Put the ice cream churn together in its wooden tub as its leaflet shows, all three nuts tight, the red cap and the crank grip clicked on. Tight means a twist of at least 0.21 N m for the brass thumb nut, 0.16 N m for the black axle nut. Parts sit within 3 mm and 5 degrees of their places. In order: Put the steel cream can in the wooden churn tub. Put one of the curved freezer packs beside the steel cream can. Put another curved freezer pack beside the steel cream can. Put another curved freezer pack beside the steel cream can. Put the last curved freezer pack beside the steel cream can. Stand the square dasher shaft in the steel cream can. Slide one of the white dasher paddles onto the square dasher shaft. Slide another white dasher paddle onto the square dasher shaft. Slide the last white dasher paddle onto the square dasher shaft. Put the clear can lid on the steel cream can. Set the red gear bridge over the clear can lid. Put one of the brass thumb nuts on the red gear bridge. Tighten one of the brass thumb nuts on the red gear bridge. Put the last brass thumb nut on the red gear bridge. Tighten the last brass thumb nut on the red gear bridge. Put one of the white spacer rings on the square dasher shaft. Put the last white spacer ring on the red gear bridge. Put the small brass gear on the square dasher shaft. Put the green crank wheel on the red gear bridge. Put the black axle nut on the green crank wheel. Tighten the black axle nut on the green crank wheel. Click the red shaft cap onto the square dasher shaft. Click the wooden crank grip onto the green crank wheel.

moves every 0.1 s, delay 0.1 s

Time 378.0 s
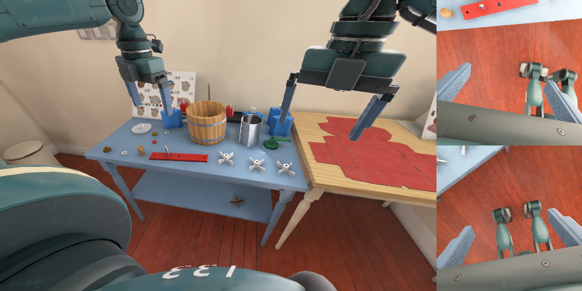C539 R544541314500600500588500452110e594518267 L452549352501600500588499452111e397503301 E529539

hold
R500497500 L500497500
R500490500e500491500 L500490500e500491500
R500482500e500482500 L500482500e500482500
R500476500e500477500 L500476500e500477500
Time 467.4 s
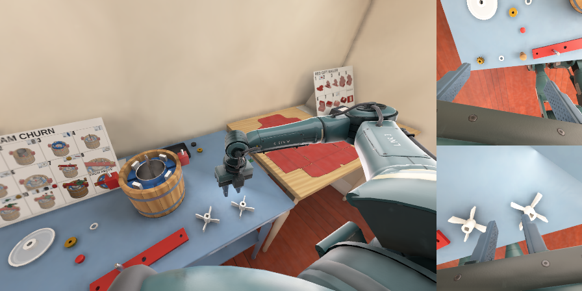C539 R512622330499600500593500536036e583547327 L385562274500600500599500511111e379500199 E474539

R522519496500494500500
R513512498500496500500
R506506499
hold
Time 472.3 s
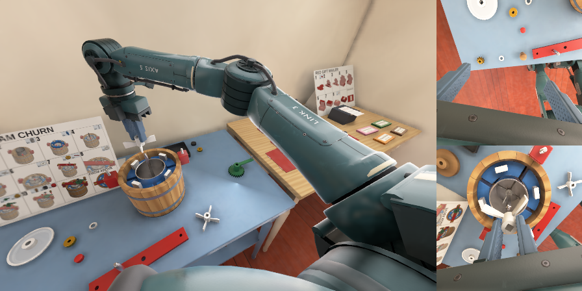C539 R438571343500600501595500468021e511525325 L385560274500600500599500511111e380499199 E474539

R499513501500498500500
R499521501499498500500
R499524500500498500500
R500520500
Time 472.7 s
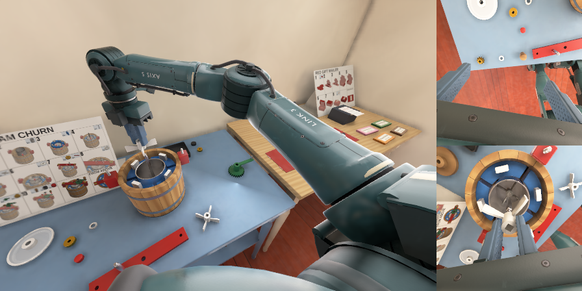C539 R438576344500600500595500470021e511528326 L385560274500600500599500511111e380499199 E474539

R500514500
R500511500
R500513500
R500518500
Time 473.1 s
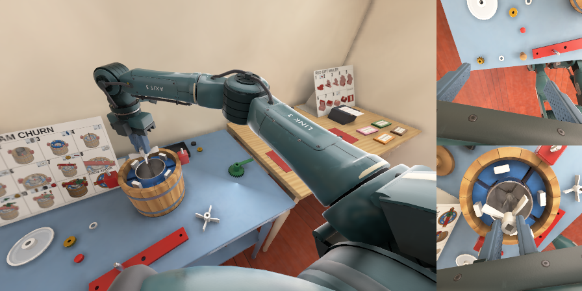C539 R438583344500600500596500471021e512532326 L385560274500600500599500511111e380499199 E474539

R500524500500501500500
R500529500499502500500
R500531500
R500530500500501500500
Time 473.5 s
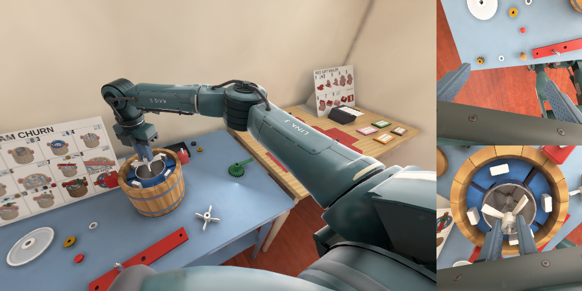C539 R438593344500600500595500470021e512536327 L385560274500600500599500511111e380499199 E474539

R500527500501501500500
R500518500
R500510500
hold
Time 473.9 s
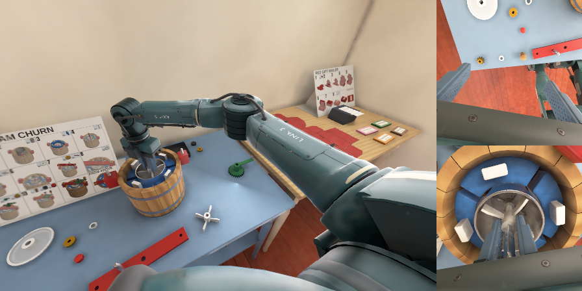C539 R438604343500600500595500469021e512542327 L385560274500600500599500511111e380499199 E474539

hold
hold
hold
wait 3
R500499500500500500514
